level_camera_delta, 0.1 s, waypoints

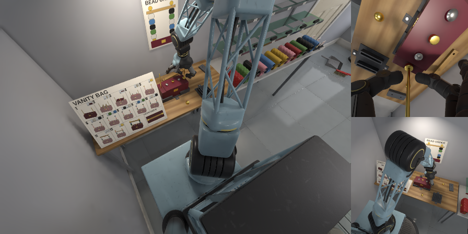R 55 673 720, 9 98 15, -86 0 51, 23, tips 0 -25 159, 30 109 169, 0 21 161, -30 109 169. Camera 800, 0 86 51, 100 0 0

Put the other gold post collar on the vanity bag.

R494486492500500500507t500497500i500512491m500504500r500514490
